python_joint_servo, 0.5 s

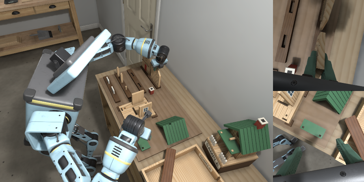R joints 104 61 -59 118 -82 91 -2, 456 -241 1090, 19 32 -93, 86 -51 0, 80. L joints 124 28 -110 54 -88 98 133, 624 358 1003, -12 32 -94, 94 35 0, 12. Torso joints 438. Base. Camera 397 -718 1923, 5 68 -73, 100 -7 0
right.servo_j([1.823, 1.062, -1.031, 2.057, -1.427, 1.580, -0.036])
right.gripper.move(0.080)
left.servo_j([2.165, 0.496, -1.921, 0.949, -1.538, 1.709, 2.327])
left.gripper.move(0.012)
torso.move(0.438)
base.move(0.000, 0.000, 0.000)

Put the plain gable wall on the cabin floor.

right.servo_j([1.822, 1.063, -1.031, 2.058, -1.427, 1.579, -0.037])
left.servo_j([2.215, 0.496, -1.910, 0.964, -1.535, 1.751, 2.286])
left.gripper.move(0.000)
